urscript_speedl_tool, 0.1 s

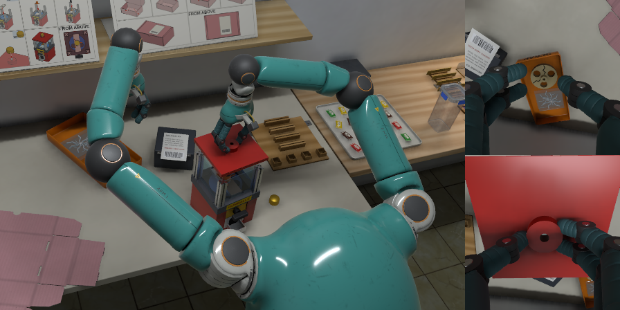R 121 1033 1079, 0 100 0, -83 0 -56, 26, tips 0 -22 145, 12 22 146, -12 20 146. L -153 1026 1128, 0 100 0, -84 0 -55, 31, tips 0 25 145, 12 -24 147, -12 -24 146. Base. Camera 1318, 8 70 70, 99 -12 0

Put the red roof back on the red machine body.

speedl(in_tool([-0.003, -0.003, 0.033, -0.05, 0.03, -0.05]), a=5) # right
rq_move(233) # right
set_thumb([0.000, 0.000, 0.000]) # right
set_index([0.000, 0.000, 0.000]) # right
set_middle([0.000, 0.000, 0.000]) # right
speedl(in_tool([0.000, 0.000, 0.000, 0.00, 0.00, 0.00]), a=5) # left
rq_move(191) # left
set_thumb([0.000, 0.000, 0.000]) # left
set_index([0.000, 0.000, 0.000]) # left
set_middle([0.000, 0.000, 0.000]) # left
set_base([0.000, 0.000, 0.00])
